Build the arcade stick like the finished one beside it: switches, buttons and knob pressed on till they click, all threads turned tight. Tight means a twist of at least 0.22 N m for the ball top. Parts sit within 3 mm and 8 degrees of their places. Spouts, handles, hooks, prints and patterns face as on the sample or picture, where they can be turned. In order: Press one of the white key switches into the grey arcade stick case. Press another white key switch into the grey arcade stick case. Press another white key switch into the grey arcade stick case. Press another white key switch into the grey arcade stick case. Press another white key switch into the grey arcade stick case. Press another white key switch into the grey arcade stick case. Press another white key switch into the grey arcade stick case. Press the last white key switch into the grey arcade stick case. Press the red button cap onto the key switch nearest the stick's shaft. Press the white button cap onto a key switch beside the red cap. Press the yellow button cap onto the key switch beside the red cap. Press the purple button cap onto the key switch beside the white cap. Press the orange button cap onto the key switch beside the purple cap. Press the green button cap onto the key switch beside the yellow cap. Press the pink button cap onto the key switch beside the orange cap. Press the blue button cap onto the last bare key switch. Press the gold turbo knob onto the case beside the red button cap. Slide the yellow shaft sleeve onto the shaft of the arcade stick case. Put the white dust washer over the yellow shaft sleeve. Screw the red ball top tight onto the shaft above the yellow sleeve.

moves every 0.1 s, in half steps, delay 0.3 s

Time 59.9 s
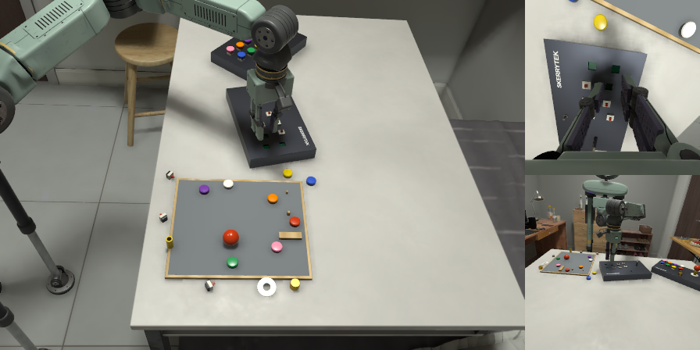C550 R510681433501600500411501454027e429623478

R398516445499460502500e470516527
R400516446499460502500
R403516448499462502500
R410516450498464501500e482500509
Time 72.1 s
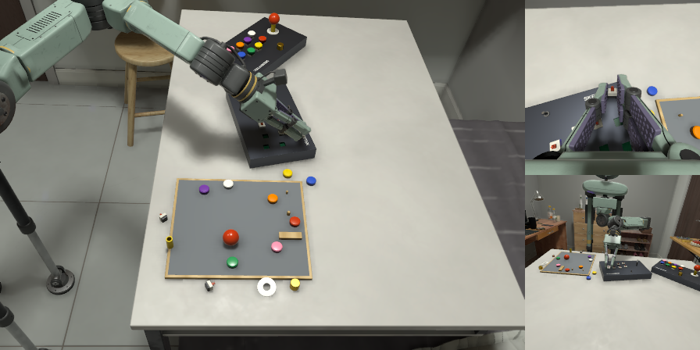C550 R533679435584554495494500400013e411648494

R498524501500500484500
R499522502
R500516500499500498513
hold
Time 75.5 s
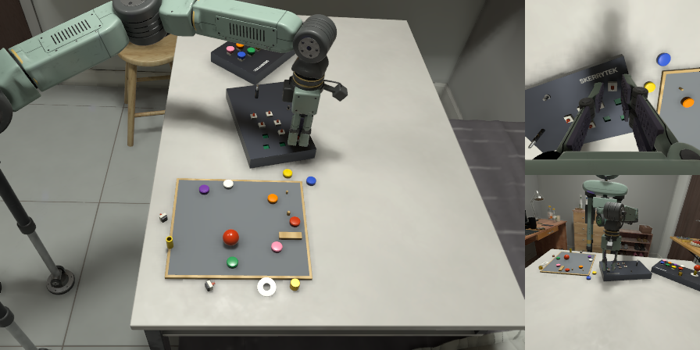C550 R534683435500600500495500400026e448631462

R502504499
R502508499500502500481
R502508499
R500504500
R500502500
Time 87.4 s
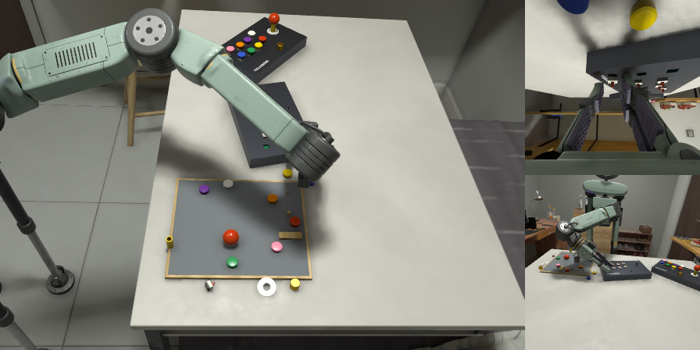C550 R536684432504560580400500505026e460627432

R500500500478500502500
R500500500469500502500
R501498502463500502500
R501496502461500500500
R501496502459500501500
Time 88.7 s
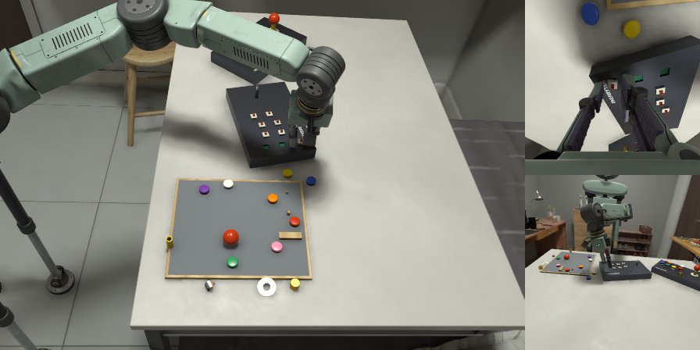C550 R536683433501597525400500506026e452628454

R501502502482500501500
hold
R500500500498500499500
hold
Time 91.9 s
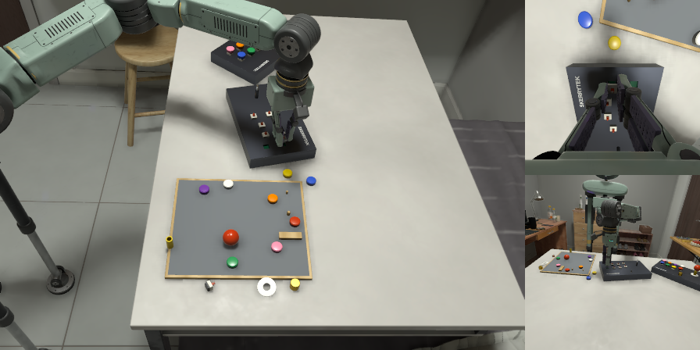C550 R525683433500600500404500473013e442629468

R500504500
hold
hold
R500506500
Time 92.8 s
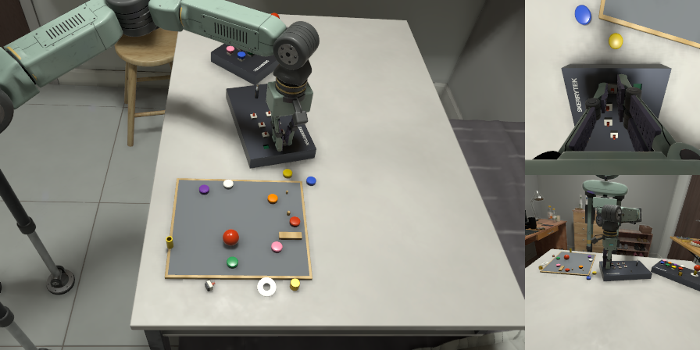C550 R525686433501600500404501473013e442631468

hold
hold
R500518500
R500504500501500504510
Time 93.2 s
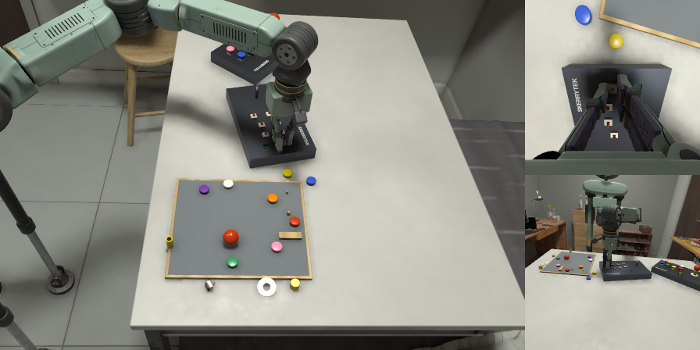C550 R525686433502600500404502473013e442631469

R500502500501500502508
hold
hold
R500498500
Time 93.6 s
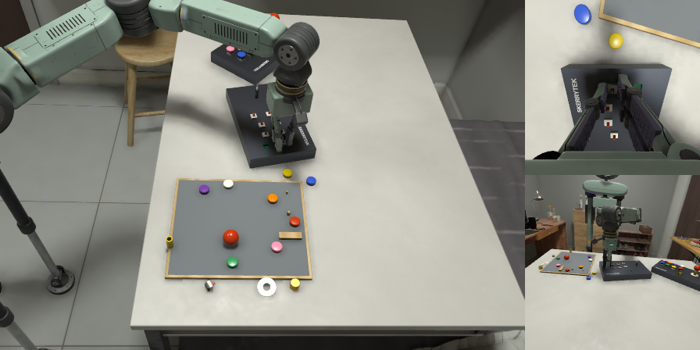C550 R525686433500600500404500473020e442631468

hold
hold
hold
R500492500
R499482496
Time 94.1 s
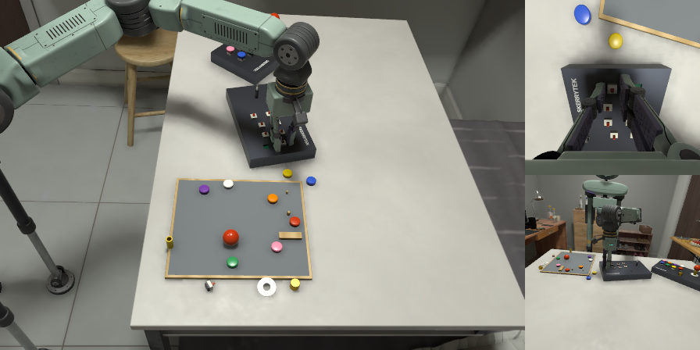C550 R525686433500600500404500473022e442631468

R496472485500506500500
R490470470500514500505
R480478448501524502500
R472490427501530502500
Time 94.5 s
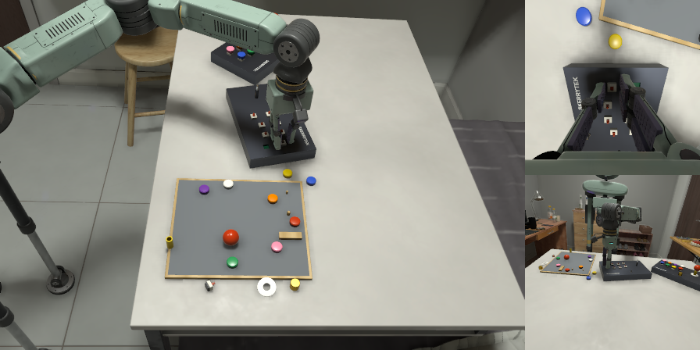C550 R525683432501600500403501474022e442629468

R469498417500534500500
R468502413500538500500
R466502414498538501500
R468504411498538501500
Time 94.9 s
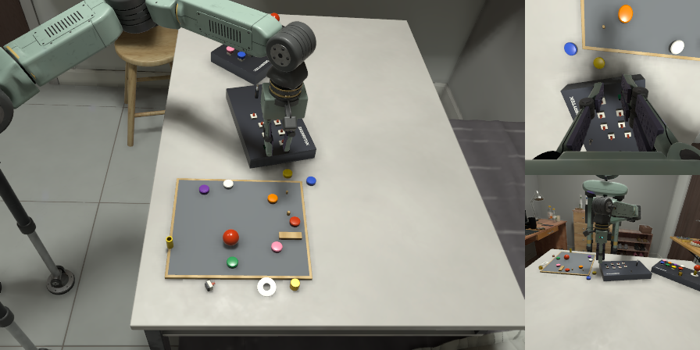C550 R520680418500600501400500494027e443627466

R468504413498536501500
R466504412500538500500
R466504414500538500500
R468502411500538500500
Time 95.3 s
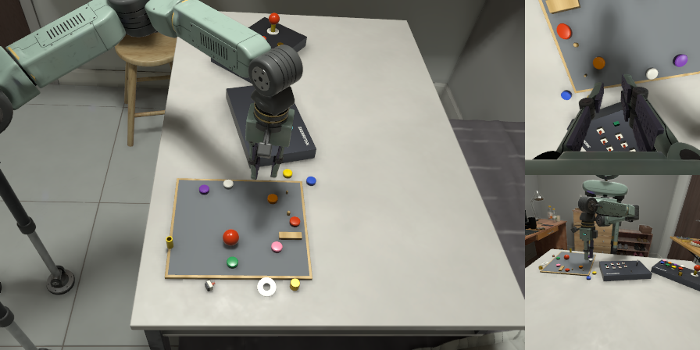C550 R513680400500600500402500521027e446627461

R468502413499536502500
R465504410499538502500
R469504415500536500500
R469504415500536500500
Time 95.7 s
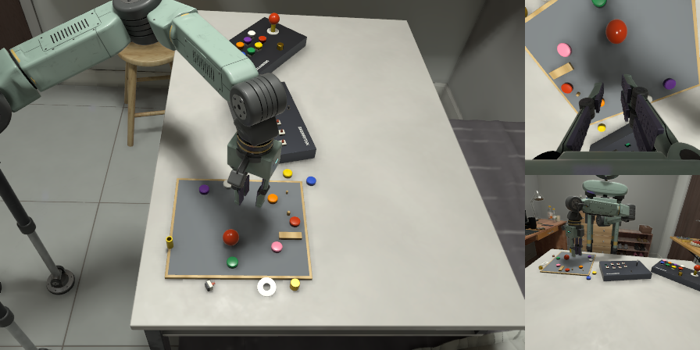C550 R506681382500600500412500547027e451627454

R466508414500538500500
R466514414498538501500
R469522415498536501500
R474526426500532500500
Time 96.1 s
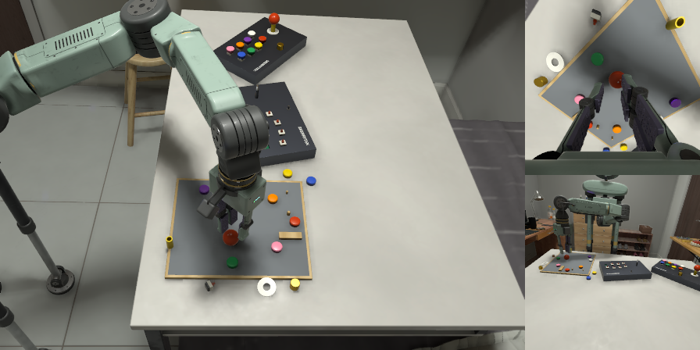C550 R499682364500600501427500568027e456628444

R478522442500524500500
R486514462500514500500
R493508483498508501500
R498504494
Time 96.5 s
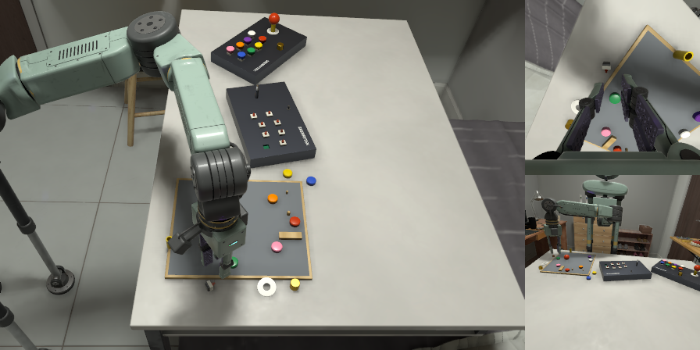C550 R493687349500600501445499583027e461631433

hold
hold
hold
R500504500500498500500
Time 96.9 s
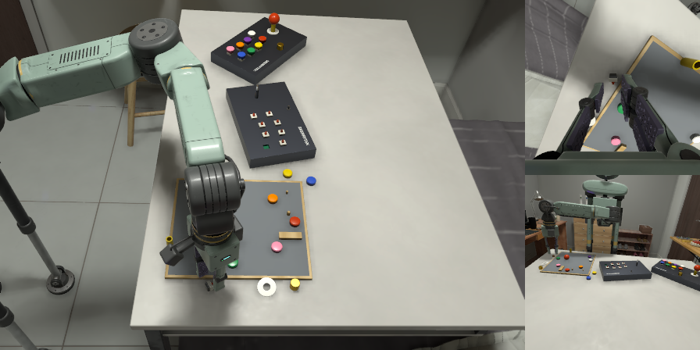C550 R492688347500600500448500585027e461631432

R498510501
R498516501500496500500
R500518500
R500516500500496500500
R500512500500498500481
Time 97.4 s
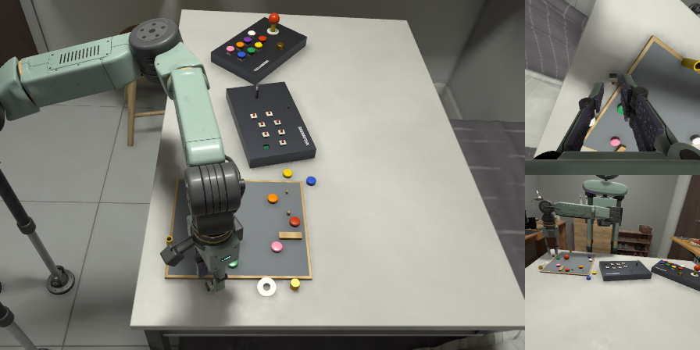C550 R492689347500600500447500585027e461632432

R500508500
hold
R500502500
hold
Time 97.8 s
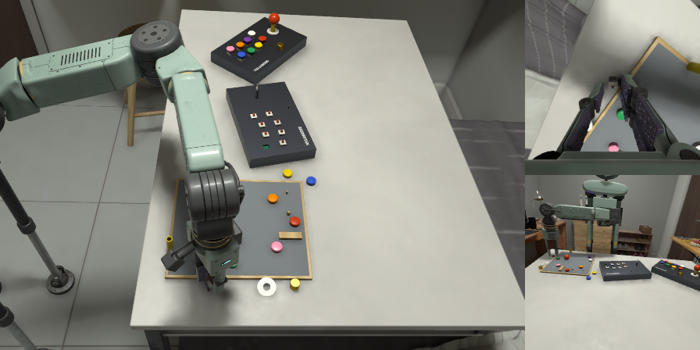C550 R492692347500600500445500584023e462633432

hold
R500490500
R501478502501500498500
R502462514503500495500
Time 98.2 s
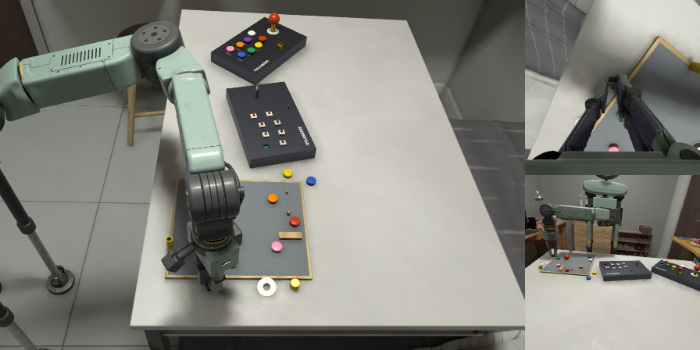C550 R492692347500600500445500584014e462634432

R502454531508502490500
R505454557512502482500
R506462577518502474500e472458549
R508472589521504469500
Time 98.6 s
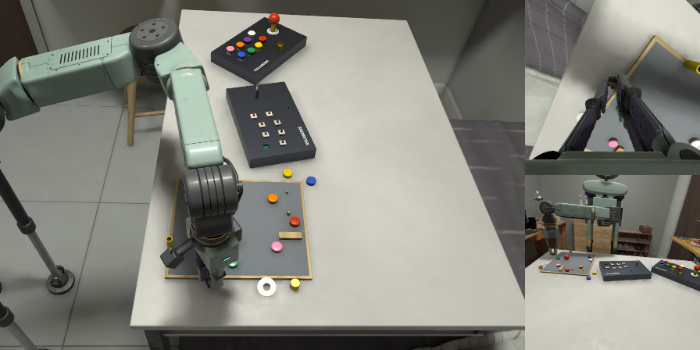C550 R492687349502600501445500584013e460629434

R509482595523504469500
R509490595521502469500
R509494595521502469500e464488559
R510496597520504468500e465506563
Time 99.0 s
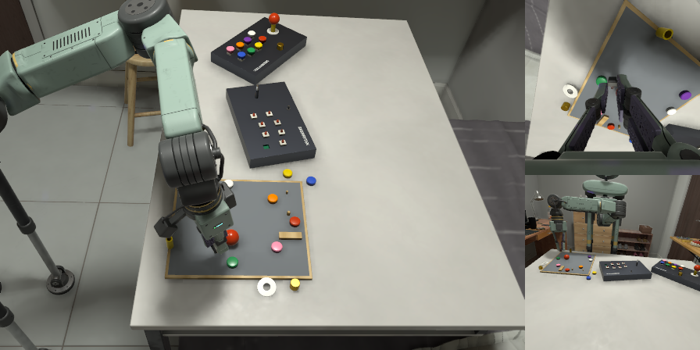C550 R494680365522597513447501585013e453620445

R511496592520504468500e462502560
R510496597522502465500e454486558
R509496595520502468500e453486554
R509498595520504468500e455514562
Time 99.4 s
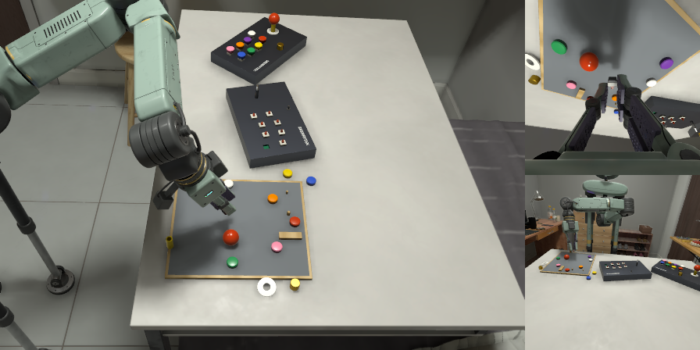C550 R496678384543587525450500586013e445619458

R510500597520504468500e451522565
R510500597518502466500e445508556
R511496594518502466500e439492550
R512498598520504466500e435492549
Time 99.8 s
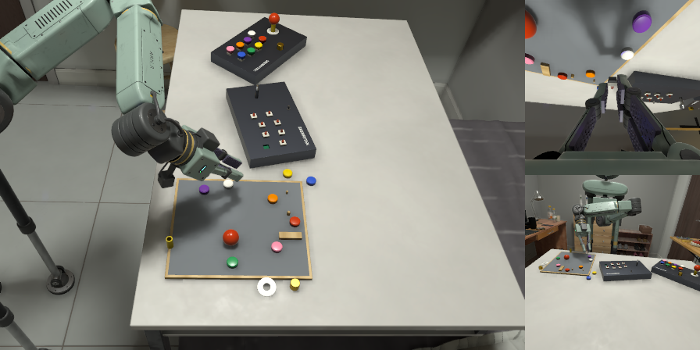C550 R498678404563569535452500588013e435620471

R511500594518506466500e433498545
R509506587516504469500e446506537
R507514573514500474500e464516528
R507526550510500483500
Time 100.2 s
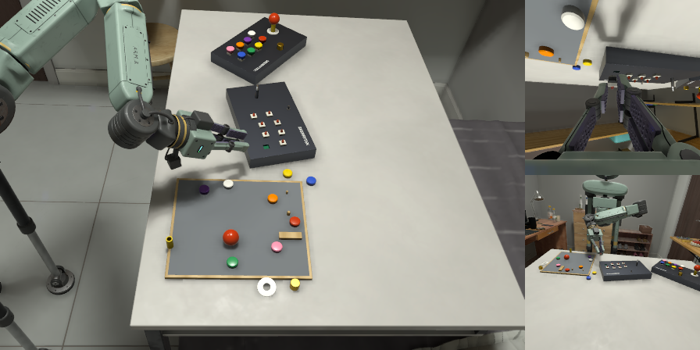C550 R500677425578547541454500589013e422619481

R503534526506500490500
R501526510
R501516502499500498513
hold
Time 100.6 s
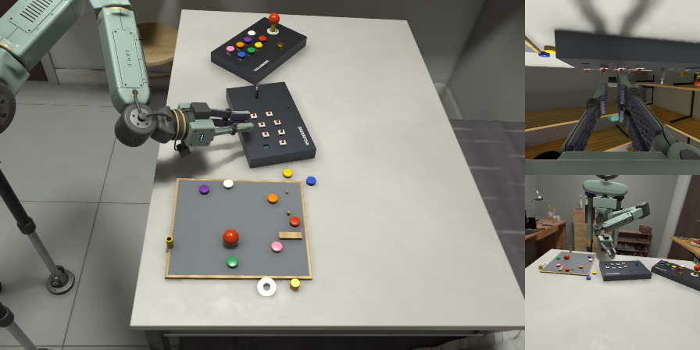C550 R502681438585530543455500589013e417623486

hold
R500502500
hold
hold
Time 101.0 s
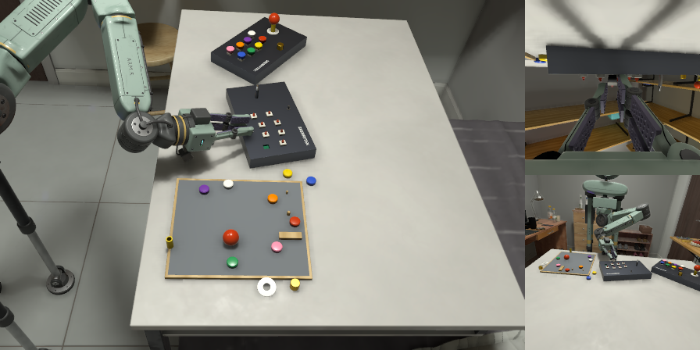C550 R502684438586529543455501589021e418624486

hold
hold
R501502502498500507500
R501500502495500512500
R501500502491498519500
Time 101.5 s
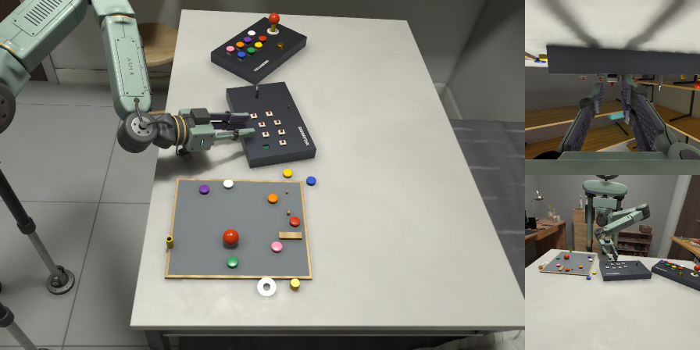C550 R502684438586529543455500589026e418624486

R500500500486498525500e475498513
R499500498484500531500e470514520
R500500500482502534500
R500500500484500531500e479494508
